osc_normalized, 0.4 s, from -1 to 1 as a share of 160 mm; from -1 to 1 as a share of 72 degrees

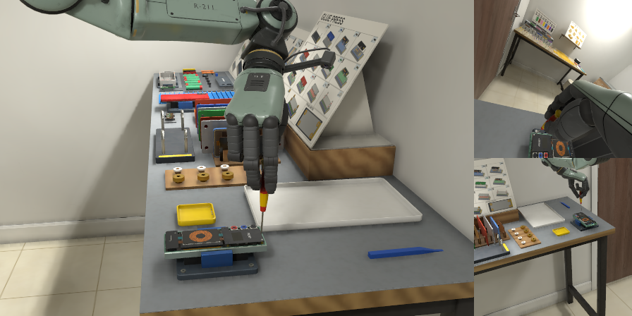R 628 -239 143, -7 -10 -99, -72 -68 12, 2, tips 21 44 149, 31 67 151, 8 63 149, -14 50 71. Base. Camera 245 -787 425, 49 80 -35, 85 -52 0

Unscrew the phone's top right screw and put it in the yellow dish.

[0.000, -0.001, -0.051, -0.012, -0.022, 0.007, 1.00, 0.000, 0.000, 0.000, 0.000, 0.000, 0.000, 0.000, 0.000, 0.000, 0.000, 0.000, 0.000, 0.000, 0.000, 0.000]
